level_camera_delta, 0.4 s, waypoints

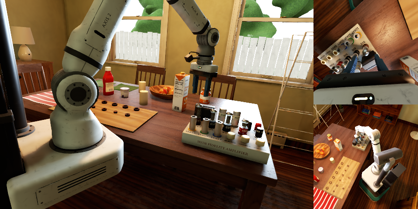R 202 197 778, 0 100 0, -59 0 81, 54. Base. Camera 400, 2 32 95, 100 -6 0

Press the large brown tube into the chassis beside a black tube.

R441461464499500500517 B499500500
